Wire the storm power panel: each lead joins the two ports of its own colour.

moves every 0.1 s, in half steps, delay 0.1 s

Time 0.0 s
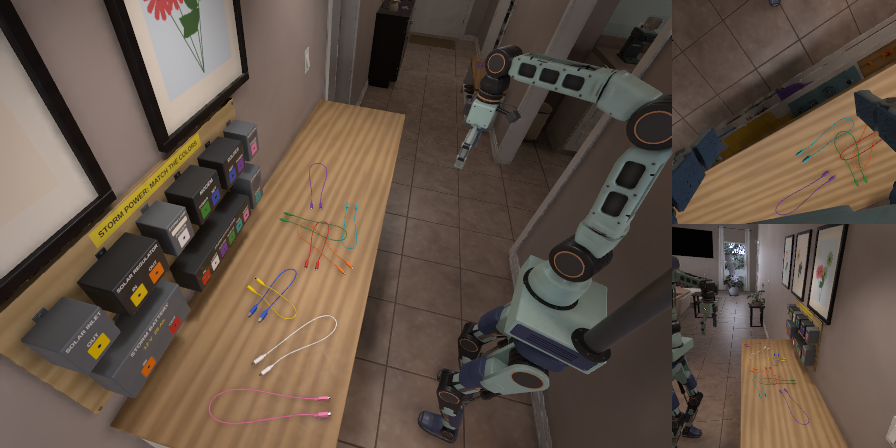C546 R609643465500600500448500415138e661573396

hold
B504502503
B513506510
B525512520
B536517530
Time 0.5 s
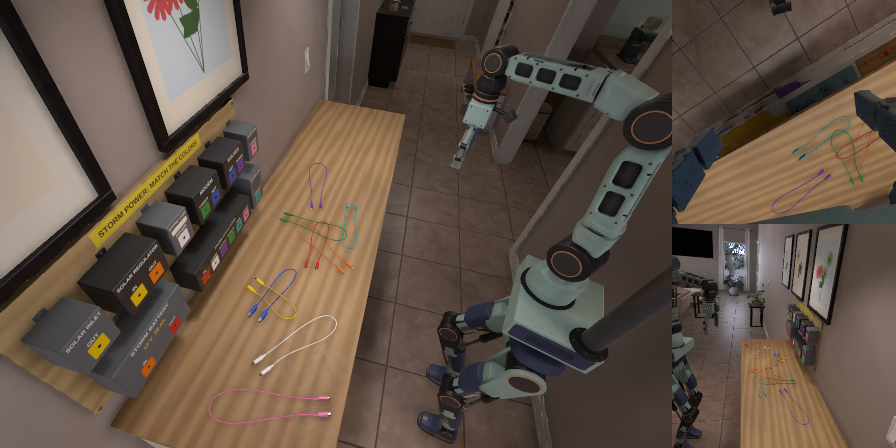C546 R601643463500600500450500413138e655573396

B545522537
B552526542
B554527544
B554527545
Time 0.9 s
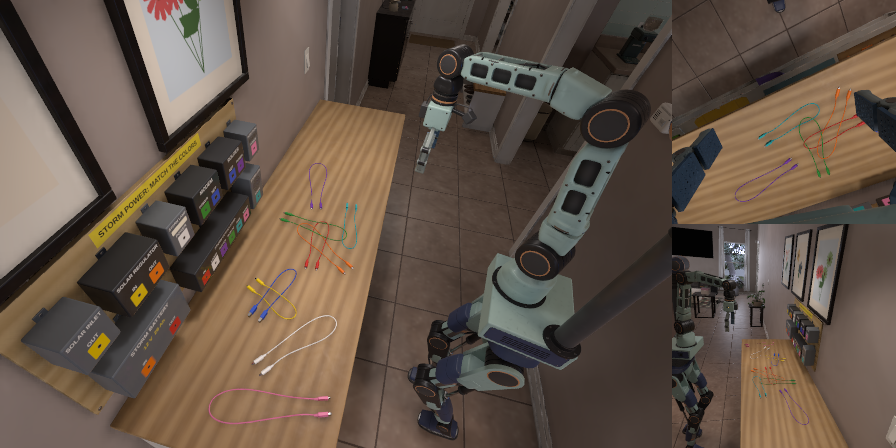C546 R571643456500600500460500408138e637573395

B551525542
B546523538
B538519531
B526513522
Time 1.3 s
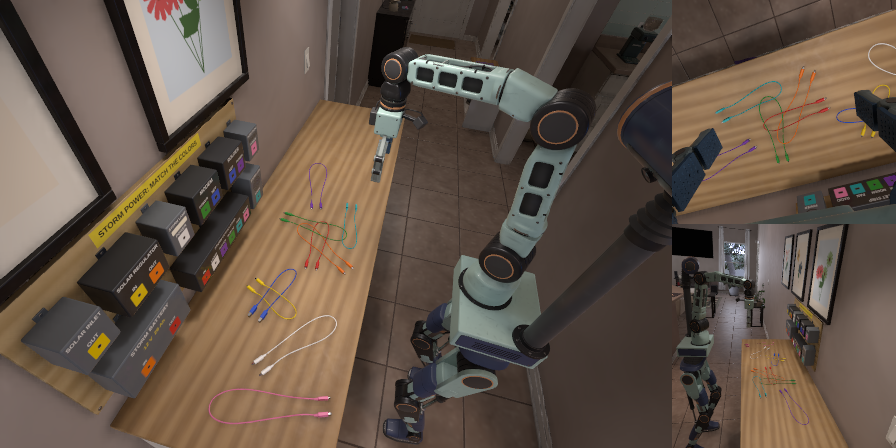C546 R535643443501600500472500404138e605573391

B514507512
hold
hold
hold
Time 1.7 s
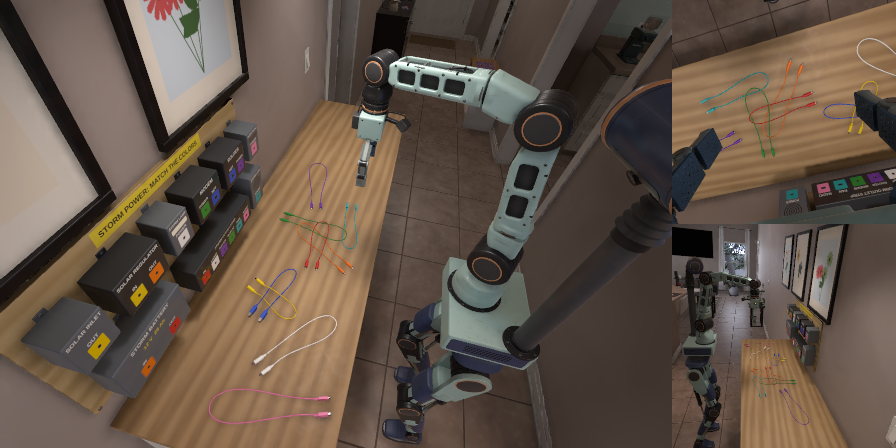C546 R530643440501600500475500403138e600573389

hold
hold
hold
hold
R504536532507480488460
